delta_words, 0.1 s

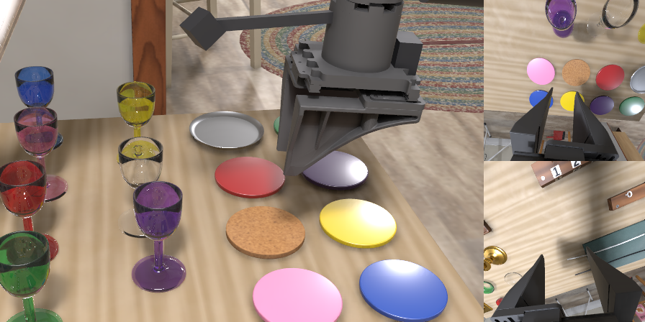R 107 302 -79, -4 100 5, 0 -5 100, 75. L 58 306 513, -5 100 -3, -9 3 100, 40. Camera 422, 3 53 85, 100 -5 0

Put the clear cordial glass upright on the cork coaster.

L left 8 down 14 away 18 tipnear 1 ccw 5 tipleft 4 open 1
